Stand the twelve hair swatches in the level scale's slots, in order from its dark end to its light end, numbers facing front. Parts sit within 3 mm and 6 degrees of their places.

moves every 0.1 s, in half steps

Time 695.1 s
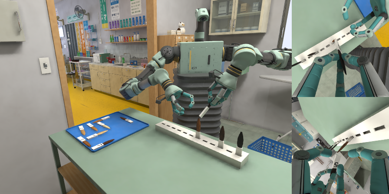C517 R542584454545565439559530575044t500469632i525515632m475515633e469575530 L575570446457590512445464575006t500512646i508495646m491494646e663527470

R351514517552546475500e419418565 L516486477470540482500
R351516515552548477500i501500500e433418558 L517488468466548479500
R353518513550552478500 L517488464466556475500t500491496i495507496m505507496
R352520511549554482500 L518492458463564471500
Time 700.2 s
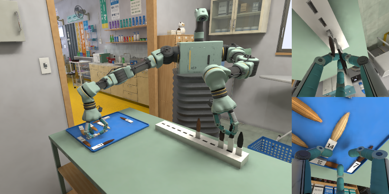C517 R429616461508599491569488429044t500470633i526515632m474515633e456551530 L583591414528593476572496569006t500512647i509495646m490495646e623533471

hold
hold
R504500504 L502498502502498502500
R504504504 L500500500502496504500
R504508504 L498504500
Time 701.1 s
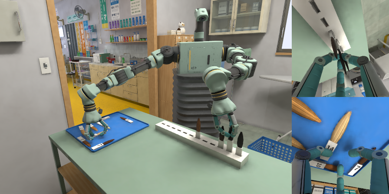C517 R429619461508599491569488428044t500470633i526515632m474515633e457552529 L582594413527594478571496570006t500512647i509495646m490495646e621534472

R504502504 L504510504
L504510504
L503512506
Rt500499500 L503512506
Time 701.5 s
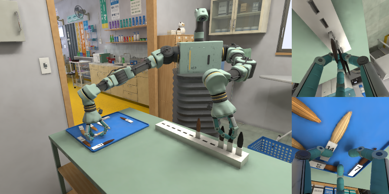C517 R429619461508599491569488428043t500471632i526515632m474515633e457552529 L582596413527594478571496570006t500512647i509495646m490495646e620536472

L502512504t500489495m503506498
L504510504
hold
Rt500499501
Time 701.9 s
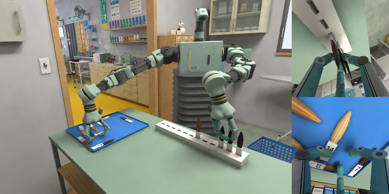C517 R429620461508599491569488429044t500470632i526515632m474515633e457552529 L582598413527594478571496570006t500512647i508495646m490495646e620537473

hold
Rt500498501
hold
R504498504t500498502 Lt500493497i498505498m503504498
R509500509 Lt500498499i499501499m501501499
R513502513 Lt500501500i501499500m499499500
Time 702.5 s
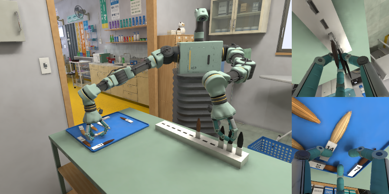C517 R430619462508599491569488429044t500470632i526515632m474515633e457552530 L582598413527594478571496570007t500513647i508494646m490494646e620537473

R515502517 Lt500502500i502499500m498499500
R515498517 Lt500503500i504499500m496499500
R509490513500502500500 Lt500505499i506497500m495498500
R501484514502502502500 L502492504t500511499i512494500m490494500
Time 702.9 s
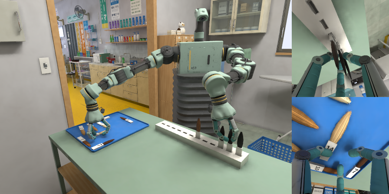C517 R431619464508599492569489428044t500469633i526515632m474515633e455552533 L582598413527594478571496570017t500517647i513492646m486492646e620537473

R488486519509500509500 L502480504t500509500
R478492526513500513500t500501500 L504460506500496502500
R478498524513500513500t500501499 L511430511503488508500
R485502517509502509500 L518406519507472513500i501499501
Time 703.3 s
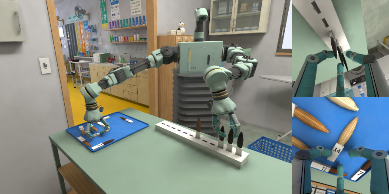C517 R428619467502600498569498428044t500470633i526515632m474515633e455551534 L583591414526594480568497573034t500525647i522488646m478488646e622534472

R495502510 L529396532516448525500
R501502506502500502500 L538406543523428530500
L540426547527420530500
L538448543526426524500
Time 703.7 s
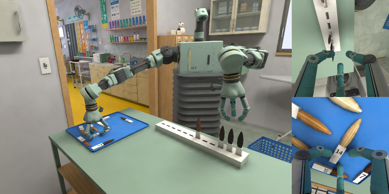C517 R427620468500600500569500428044t500470633i526515632m474515633e455551533 L588576421514599500535495594035t500525647i522487647m478487646e631524469

L527468532522444518500
L518482523517464511500
L511490513508482505500
hold
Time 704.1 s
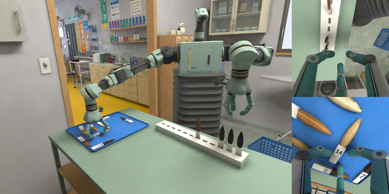C517 R427620468500600500569500428044t500470633i526515632m474515633e455551533 L591573424506599511515488598035t500525647i522487647m478487646e636521469

hold
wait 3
L502498504
R503498506
R501500506500500502500
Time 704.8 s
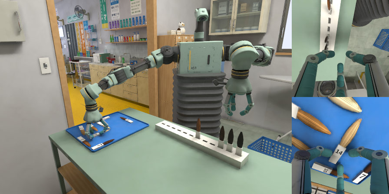C517 R427620468500600500569500428044t500470633i526515632m474515633e455551533 L591573424506599511515488598035t500525647i522487647m478487646e637521469

R501504506
R503506506498500502500
R504508504498500502500
R502508504496500502500
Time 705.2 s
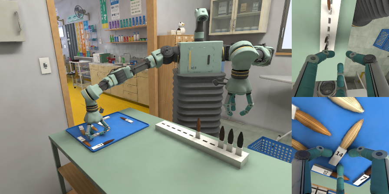C517 R427621468499600499569500428044t500470633i526515632m474515633e455552534 L591573424506599511515488598035t500525647i522487647m478487646e637521469

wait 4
Ri500500501
hold
R502498504
hold
hold
R502500502t500506500i496498500m504498500
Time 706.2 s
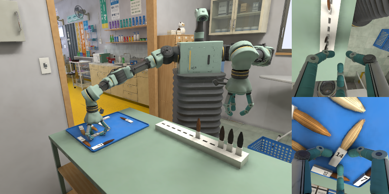C517 R427622468499600498569499428044t500470633i526515632m474515633e455552534 L591573424506599511515488598035t500525647i522487647m478487646e636521469

R502502502 L502496504
R502502502500500502500t500506500i496498500m504498500
Ri496498501m504498500 L502494504500498502500
Rt500503500i496498501m504498500 L503492506500494504500
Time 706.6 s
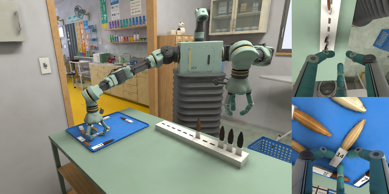C517 R427622468498600498569500428033t500476633i521512632m479513633e455552534 L591573424506599511514488598035t500525647i522487647m478487646e636521469

Rt500497500i497498501m504497500 L503490508503490508500
Rt500497500i501500501m504497500 L505490510503486510500
Rt500499500i500499500m500499500 L505490512503484512500
Rt500503499i497498499m502499498 L503492512503480514500
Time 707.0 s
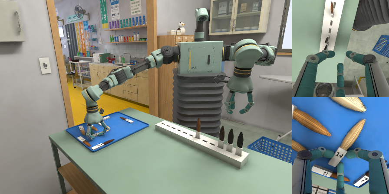C517 R427622468498600498569500428030t500474632i520511632m482511632e455552534 L591572426499599513507487599035t500525647i522487647m478487646e640521468

R502500504t500506498i494497497m504497496 L503492514505478516500
R502496504t500506498i493496497m506496496 L503492516508476517500
R506486501i495497497 L506492518508474517500
R516468499498502498500t500506498i496496498m504496498 L506492520510470519500
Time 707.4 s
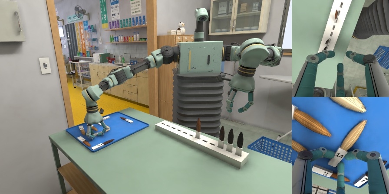C517 R427622468498600499569500428024t500476632i515511630m485510630e455552534 L590571428487598516494484598035t500525647i522487647m478487646e647522468

R534448495496506496500m503496499 L506492520510468521500
R569434488493510493500m501496499 L506490520514466523500
R605430481491516489500i498495498 L506490522514464525500
R632434475489520485500 L506492522518464525500
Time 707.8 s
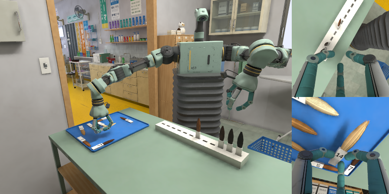C517 R439612466502600494564494423023t500476632i515511631m486510630e452548538 L590570431471594519477474594035t500525647i522487647m478487646e657524469

R648440471488524483500 L506494522518464525500
R656446471488524481500 L504494522520466524500
R658450468488524481500 L504494522522466524500
R658452470488524479500i499494498m500496499 L504494522522466524500
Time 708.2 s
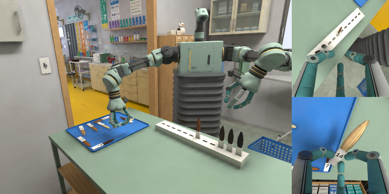C517 R465603460511598486551483416023t500476632i515511631m486510630e451546539 L590569434454586522463459583035t500525647i522487647m478487646e666528471

R658454468488526479500 L504494522524468522500
R658456468490526477500 L504494522524470522500
R660460468490524477500 L504494520524472522500
R658460468492524477500t500507496m499495499 L504496518524474520500
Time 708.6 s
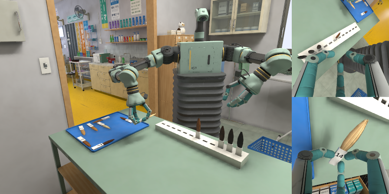C517 R493596454521595478535472411023t500476632i515510631m486510631e454548533 L590568438439576523455443569035t500525647i522487647m478487646e674533474

R660460468492524477500 L502496518524478518500
R660460468492524477500 L501496516521480516500
R660462468492524475500 L501496516521482514500
R660464470492522475500i500495499m499495500e562536422 L503496514519484514500
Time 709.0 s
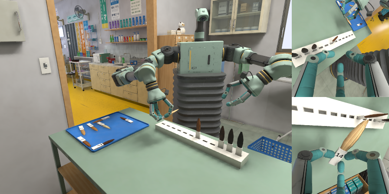C517 R520590448530590470517464408023t500476632i515510631m486510631e460552522 L590567440429566525454430555035t500525647i522487647m478487646e679538476

R660464470494522474500 L501496514517486513500
R660464468494522474500 L501498512513488511500
R658466468496522474500 L501498510511490509500
R644468472496520476500 L499498508511492507500
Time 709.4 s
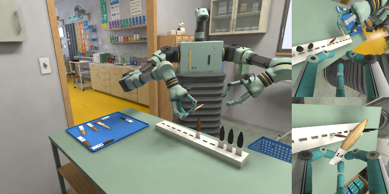C517 R548584442539584463500460408024t500476632i516510631m485510632e472557508 L590567441424559525455423545035t500525647i522487647m478487646e682541478

R625472477496518478500e579526439 L499498508508494505500
R591478484497512484500t500506497i496497497m503497496
R561486491497508488500 L498500504502498502500
R530492495
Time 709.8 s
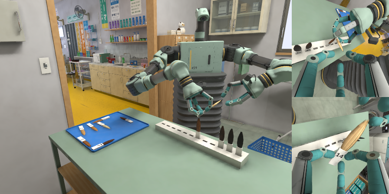C517 R564581438543580459489459409023t500477632i515511631m487510630e484560500 L589567442422557525456421542035t500525647i522487647m478487646e683542479

hold
Ri497496498m501496499
hold
hold
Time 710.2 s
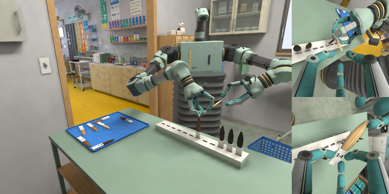C517 R564580438544580458489459410023t500477632i514511631m487510630e485560499 L589567442422557525456421542035t500525647i522487647m478487646e683542479

hold
hold
L498498502
R498498502i498495498 L496498502
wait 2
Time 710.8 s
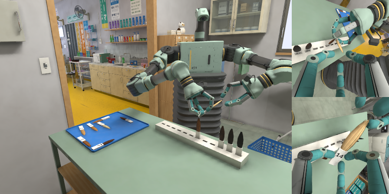C517 R564581438544580458489459410023t500477632i515511631m487510630e484561499 L589568442422557525456421542035t500525647i522487647m478487646e682543479

hold
hold
B496495500
B489487500
B480478499
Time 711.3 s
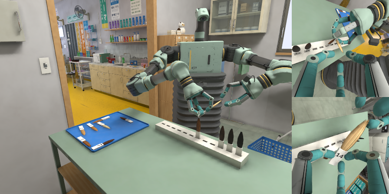C517 R563581439544580459489459409023t500477632i515511631m487510630e482561501 L588568443421557525456420541035t500525647i522487647m478487646e680542481

Ri498494497m500496499 B472469498
B465462498
B460456499
B456452498
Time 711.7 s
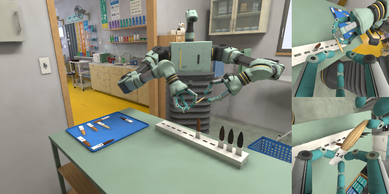C517 R547580455544579458488459410023t500476632i515510631m487510630e467560516 L572567458422557525456421542035t500525647i522487647m478487646e666542495

B455450498
R502498500 B455450498
B457452498
B460456498
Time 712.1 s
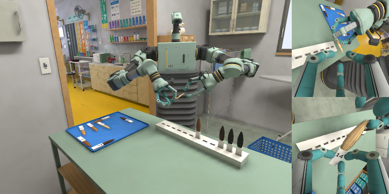C517 R526581474544579458488459410023t500476632i515510631m487510630e448560536 L551567478422557526456421542035t500525647i522487647m478487646e645543514

Rm499496500 B465461499
B471467499
B478476499
B486485499
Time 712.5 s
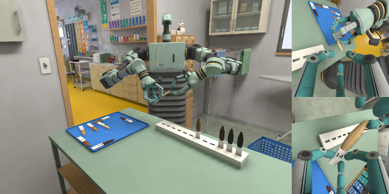C517 R512580488544579457487458410023t500476632i515510631m486510631e435561550 L537567492422557526456421543035t500525647i522487647m478487646e632543527

hold
hold
hold
hold
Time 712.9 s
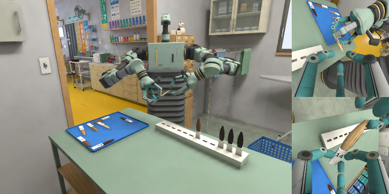C517 R512581489543580458488459410023t500476632i515510631m486510631e433561551 L537568492422557526456421542035t500525647i522487647m478487646e630543528

hold
hold
hold
hold
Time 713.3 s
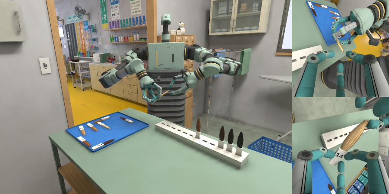C517 R511580490543579457488458410023t500476632i515510631m486510631e433560552 L536567493422557526456421543035t500525647i522487647m478487646e631542528

hold
Ri499494498
hold
hold
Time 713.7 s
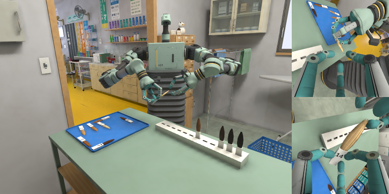C517 R511581489543580458488459410023t500476632i515510631m486510631e433561552 L536568492422557526456421542035t500525647i522487647m478487646e630543528

Ri497497497m503496497 L498496504500500498500t500498500i499501500
L491494507501496490500t500494500i495503500m504502501
L479492510502492482500
L460502507502490478500t500494500i495503500m504502500
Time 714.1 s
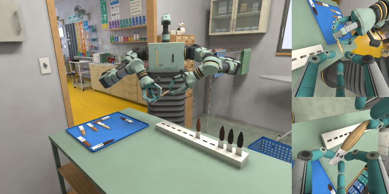C517 R511581489543580458488459410022t500476632i514511630m487510630e433560552 L535567493424560525452423541027t500520647i519489647m480489647e630540527

L448514504500490482500t500494500i495503500m505503500
Ri498496499m501497499 L442528499501494488500t500494500i495503500m505503500
L446530497t500494500i495503500m505503500
L462522497t500494500i495503500m506503500
